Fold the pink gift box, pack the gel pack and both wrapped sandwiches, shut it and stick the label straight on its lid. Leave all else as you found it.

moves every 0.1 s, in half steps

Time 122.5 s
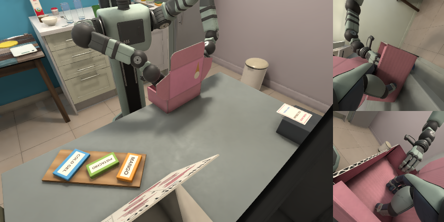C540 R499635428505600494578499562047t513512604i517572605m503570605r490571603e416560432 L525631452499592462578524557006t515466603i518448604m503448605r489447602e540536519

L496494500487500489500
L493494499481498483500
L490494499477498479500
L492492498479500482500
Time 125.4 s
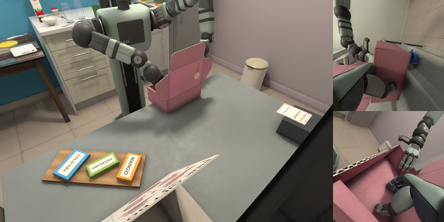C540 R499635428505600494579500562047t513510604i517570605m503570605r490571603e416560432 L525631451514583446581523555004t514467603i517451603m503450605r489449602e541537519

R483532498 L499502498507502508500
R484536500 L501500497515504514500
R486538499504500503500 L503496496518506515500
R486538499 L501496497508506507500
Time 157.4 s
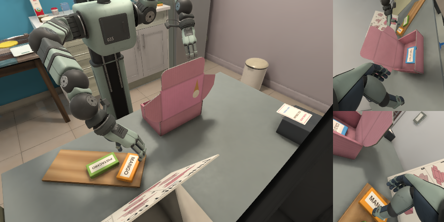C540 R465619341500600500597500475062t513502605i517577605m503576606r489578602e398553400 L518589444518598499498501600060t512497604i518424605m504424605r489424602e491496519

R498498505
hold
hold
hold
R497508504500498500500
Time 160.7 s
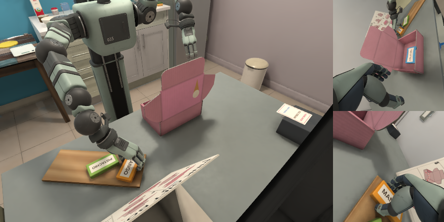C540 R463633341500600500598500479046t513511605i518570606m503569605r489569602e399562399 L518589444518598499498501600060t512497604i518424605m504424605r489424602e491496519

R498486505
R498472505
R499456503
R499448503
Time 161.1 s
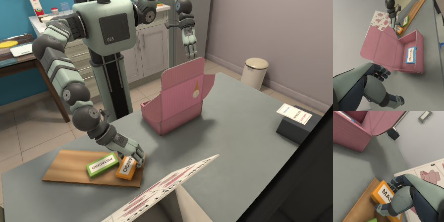C540 R463628341500600500598500479046t513511605i518570606m503569605r489569602e398558399 L518589444518598499498501600060t512497604i518424605m504424605r489424602e491496519

R499452503
R497466504
R497482504
hold
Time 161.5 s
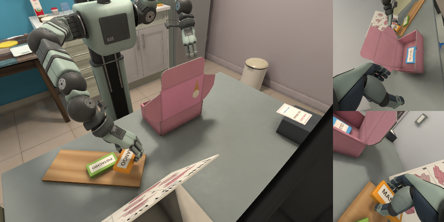C540 R463620341500600500598500479046t513511605i518570606m503569605r489569602e397553399 L518589444518598499498501600060t512497604i518424605m504424605r489424602e491496519

hold
R494496522500494500500
R489492545501486502500
R486486572501478502500e455472498
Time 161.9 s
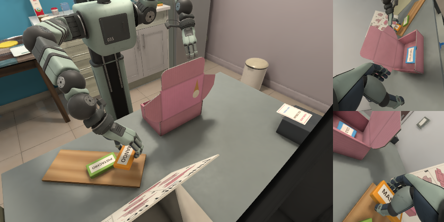C540 R462620345499600500599501483046t513511605i518570606m503569605r489569602e393550399 L518589444518598499498501600060t512497604i518424605m504424605r489424602e491496519

R487482595502470503500e454468500
R496476603502464508500e473464506
R507474606503460510500e494462510
R525472601504460507500
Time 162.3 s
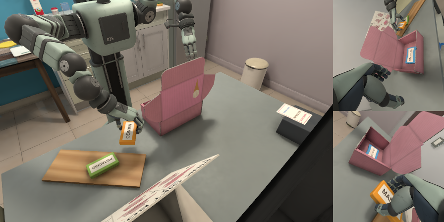C540 R461616367494600501599506510046t513511605i518570606m503569605r489569602e385542400 L518589444518598499498501600060t512497604i518424605m504424605r489424602e491496519

R538472596504460507500
R553476590502462503500
R565480583502466499500
R574484575503472496500
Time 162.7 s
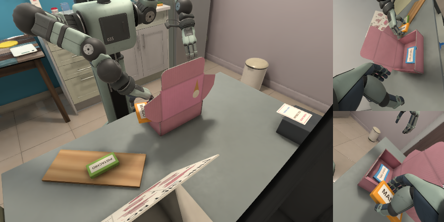C540 R472611386491600500592508538046t513511605i518570606m503569605r489569602e394537403 L518589444518598499498501600060t512497604i518424605m504424605r489424602e491496519

R580490569502476495500
R583498566500480491500
R584502563500482491500
R581506562501484493500
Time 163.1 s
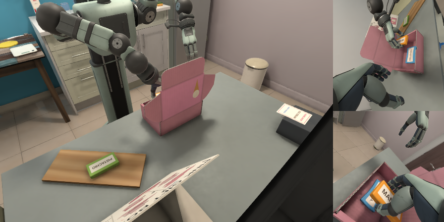C540 R491610401496600500585503553046t513511605i518570606m503569605r489569602e409538408 L519589444518598499498501600060t512497604i518424605m504424605r489424602e491496519

R576508561501486493500
R558508550500488496500
R537504534501492497500
R516500516499496498500
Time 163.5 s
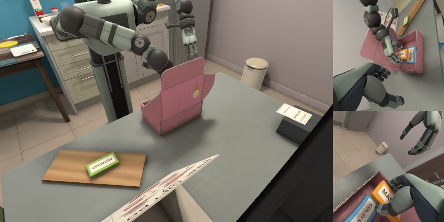C540 R505612412499600500580500560046t513511605i518570606m503569605r489569602e421542413 L519589444518598499498501600060t512497604i518424605m504424605r489424602e491496519

R500498504
hold
hold
hold
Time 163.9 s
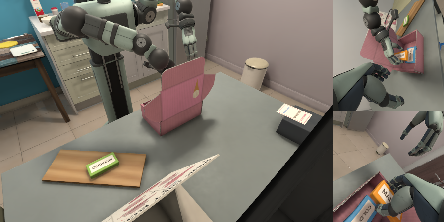C540 R506612412500600500579500561046t513511605i518570606m503569605r489569602e421542413 L519589444518598499498501600060t512497604i518424605m504424605r489424602e491496519

hold
hold
R497498499
hold
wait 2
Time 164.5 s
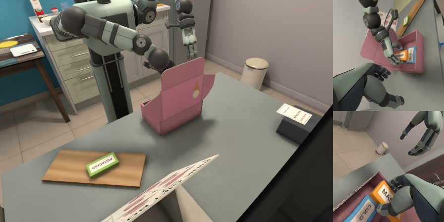C540 R506612412500600500579500561046t513511605i518570606m503569605r489569602e421542413 L519589444518598499498501600060t512497604i518424605m504424605r489424602e491496519

R496508497500502500500
R495522496500504500500e501524493
R494538494
R494552494500504500500
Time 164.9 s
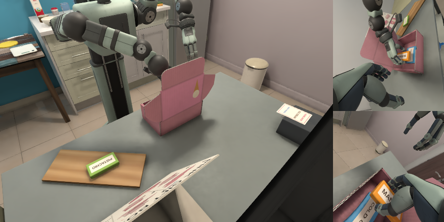C540 R505619410500600500581500559046t513511605i518570606m503569605r489569602e421546412 L519589444518598499498501600060t512497604i518424605m504424605r489424602e491496520

R496556497
R498556501
R498544501
R497532502
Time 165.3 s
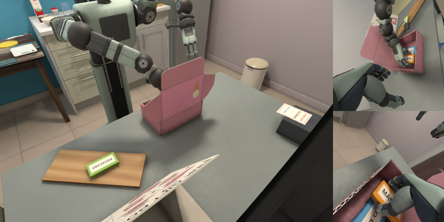C540 R505630410499600500581500558046t513511605i518570606m503569605r489569602e423553411 L519589444518598499498501600060t512497604i518424605m504424605r489424602e490496520

R497518502
R498508501t500509499i499495499m500497500
R498502501t500503500i500498500m500499500
Rt500499500i500501500m500501500r500501500
hold
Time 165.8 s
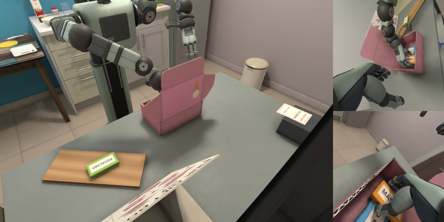C540 R505632410500600500581501558049t513509605i518571606m503571605r489570602e423555411 L519589444518598499498501600060t512497604i518424605m504424605r489424602e490496520

Rt500499500i500501500m500501500r500502500
Ri500501500m500501500r500502500
Rt500498500i500503500m500503500r500503500
Ri500502500m500502500
hold
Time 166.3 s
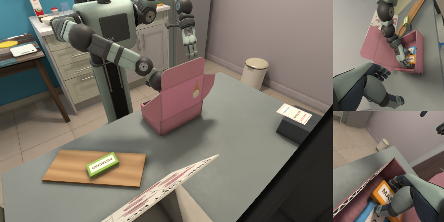C540 R505632410500600500581501558053t513507605i518573606m503573605r489573602e423555411 L519589444518598499498501600060t512497604i518424605m504424605r489424602e490496520

Rt500497500i500502500m500502500r500502500
Ri500501500
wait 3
R497492502
R497480502
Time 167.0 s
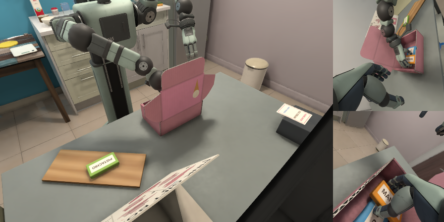C540 R505631410500600500581501558057t513504605i518574606m503575605r489574602e423554411 L519589444518598499498501600060t512497604i518424605m504424605r489424602e490496520

R498462501
R496446500
R488434495500504500500
R477432488500512500500t500499500i500501500r501501500
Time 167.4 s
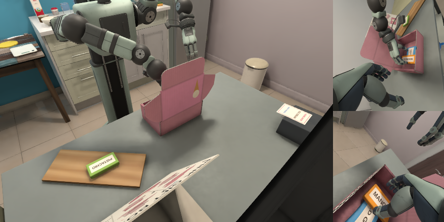C540 R504619409500600500583500556057t513504605i518574606m503575605r489574602e420547411 L519589444518598499498501600060t512497604i518424605m504424605r489424602e490496520

R453450474501526502500
R429470460500538504500m500501500e422476468
R417486450498544505500r500501500
R413494448499546507500t500499500
